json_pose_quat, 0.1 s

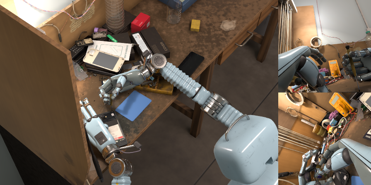R 785 -2 856, -52 84 14, 78 54 -32, 4, tips 17 76 127, 24 94 124, 7 100 128, -11 108 123, -28 111 106. L 791 80 822, 59 -54 -60, -73 -6 -68, 108, tips 15 -30 126, 25 -155 128, 6 -155 127, -9 -63 72, -21 -61 62. Camera 79 683 2145, 39 -47 -79, -77 -64 0
{"right": {"position": [0.785, -0.002, 0.856], "rotation": [0.712, -0.407, -0.512, -0.256], "gripper": 0.004, "thumb": [0.017, 0.076, 0.127], "index": [0.024, 0.094, 0.124], "middle": [0.007, 0.100, 0.128], "ring": [-0.011, 0.108, 0.123], "little": [-0.028, 0.111, 0.106]}, "left": {"position": [0.791, 0.080, 0.822], "rotation": [0.057, -0.574, 0.684, -0.446], "gripper": 0.108, "thumb": [0.015, -0.030, 0.126], "index": [0.025, -0.155, 0.128], "middle": [0.006, -0.155, 0.127], "ring": [-0.009, -0.063, 0.072], "little": [-0.021, -0.061, 0.062]}}

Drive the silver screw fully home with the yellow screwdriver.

{"right": {"position": [0.785, -0.002, 0.853], "rotation": [0.712, -0.407, -0.512, -0.255], "gripper": 0.000, "thumb": [0.019, 0.083, 0.125], "index": [0.023, 0.086, 0.121], "middle": [0.008, 0.100, 0.127]}, "left": {"position": [0.791, 0.079, 0.821], "rotation": [0.058, -0.573, 0.684, -0.447], "thumb": [0.014, -0.029, 0.126], "ring": [-0.010, -0.063, 0.071], "little": [-0.020, -0.061, 0.062]}}
